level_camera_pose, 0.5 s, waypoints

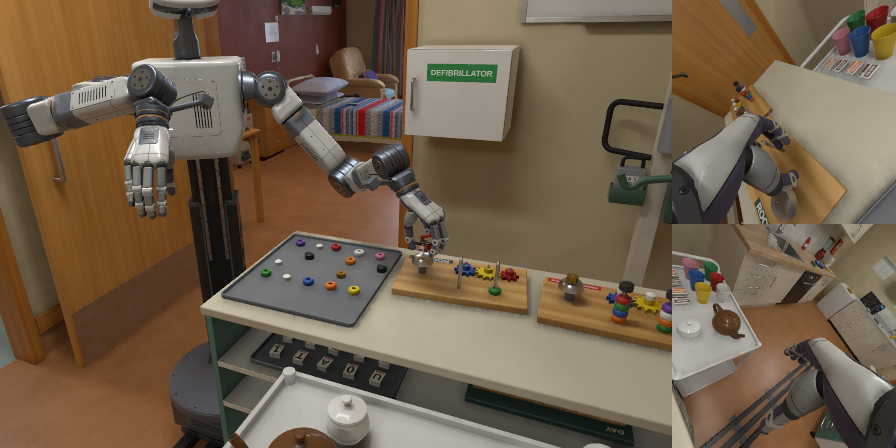R -332 310 874, 0 100 0, 12 0 -99, 96, tips 15 -12 123, 21 106 124, 4 106 125, -13 107 122, -28 104 102. L 198 507 1049, 1 100 0, -78 1 63, 40, tips 15 -19 124, 24 -74 125, 7 -74 125, -10 -40 66, -21 -39 60. Base. Camera 640, -1 39 92, 100 2 0
R417578469500600500512500401096t500500500i500500500m500500500r500500500l500500500 L549627512501600500422501563040t500500500i500500500m500500500r500500500l500500500 B500500500

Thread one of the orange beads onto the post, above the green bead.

L500639521500600500433500574040r500500499
